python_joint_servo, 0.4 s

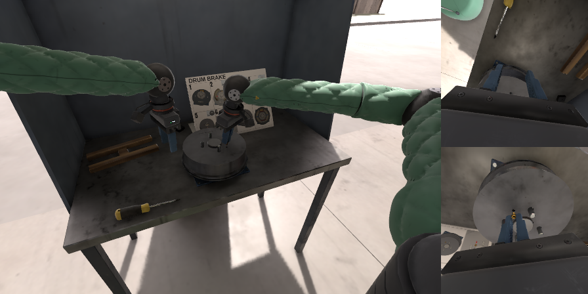R joints 86 69 -87 116 -96 80 -156, 711 -386 951, 16 7 -98, -39 92 0, 9. L joints 109 10 -109 96 108 -73 0, 715 -171 1002, 0 0 -100, 99 17 0, 50. Torso joints 629. Base. Head -29 36. Camera 140 -48 1403, 71 -39 -59, -48 -88 0
right.servo_j([1.507, 1.207, -1.522, 2.023, -1.676, 1.404, -2.719])
right.gripper.move(0.009)
left.servo_j([1.909, 0.176, -1.898, 1.667, 1.881, -1.281, -0.006])
left.gripper.move(0.050)
torso.move(0.629)
base.move(0.000, 0.000, 0.000)
head.move(-0.501, 0.624)

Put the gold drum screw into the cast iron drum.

right.servo_j([1.495, 1.207, -1.526, 2.022, -1.686, 1.393, -2.719])
right.gripper.move(0.000)
head.move(-0.499, 0.625)
